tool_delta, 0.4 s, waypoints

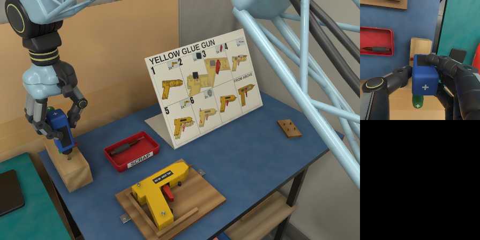R -310 467 602, -4 100 -4, -77 -6 -64, 36, tips 0 -25 175, 30 20 177, 0 34 179, -30 19 176. Camera 1407, 0 60 80, 100 1 0

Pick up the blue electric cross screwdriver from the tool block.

R501501488500500500485t500521492i500495499m500478494r500498500
